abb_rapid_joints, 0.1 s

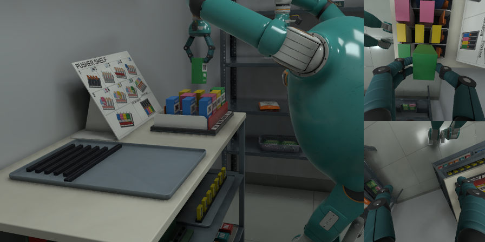R joints 113 83 -52 131 125 -103 -9, 310 -207 247, 0 -1 -100, 0 100 -1, 126, tips 0 -75 146, 12 74 147, -12 74 147. L joints 131 38 -89 66 -65 102 75, 532 54 234, -5 13 -99, 94 34 -1, 40, tips 0 29 145, 12 -28 147, -12 -28 146. Torso joints 440. Base. Camera -387 1252 400, 63 -73 -27, -77 -64 -4
T_ROB_R: MoveAbsJ [112.6,83.0,-52.3,131.1,125.0,-103.1,-9.2], vmax, fine, tool0;
T_ROB_R: g_MoveTo 126.1;
T_ROB_R: Set_thumb [0.0,-74.9,145.6];
T_ROB_R: Set_index [11.5,73.6,146.7];
T_ROB_R: Set_middle [-11.5,73.6,146.7];
T_ROB_L: MoveAbsJ [130.8,37.7,-88.8,66.4,-65.4,101.5,75.0], vmax, fine, tool0;
T_ROB_L: g_MoveTo 39.9;
T_ROB_L: Set_thumb [0.0,28.8,145.1];
T_ROB_L: Set_index [11.5,-28.1,146.6];
T_ROB_L: Set_middle [-11.5,-28.2,146.2];
Set_torso [439.8];
Set_base [0.0,0.0,0.0];

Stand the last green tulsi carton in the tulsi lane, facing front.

T_ROB_R: MoveAbsJ [112.6,83.1,-52.3,131.1,125.0,-103.0,-9.3], vmax, fine, tool0;
T_ROB_L: MoveAbsJ [128.3,37.9,-89.5,69.4,-67.0,98.0,77.0], vmax, fine, tool0;
T_ROB_L: g_MoveTo 25.0;
T_ROB_L: Set_thumb [0.0,18.2,142.4];
T_ROB_L: Set_index [11.5,-19.3,144.5];
T_ROB_L: Set_middle [-11.5,-19.5,144.3];
Set_base [-0.1,0.2,0.0];
